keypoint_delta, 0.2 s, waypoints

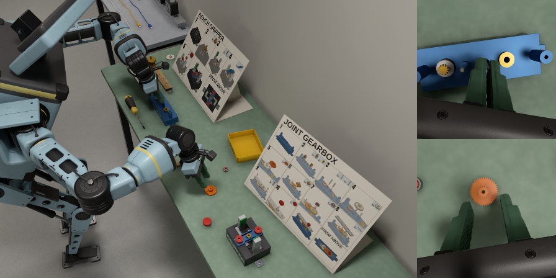R -15 1117 838, 36 93 -9, -21 -2 -98, 33. L -196 1110 1246, 35 94 5, 13 0 -99, 4. Base. Camera 1184, 0 74 68, 100 0 0

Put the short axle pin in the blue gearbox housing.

R500500500 L500505500499501504501501496 B500500500
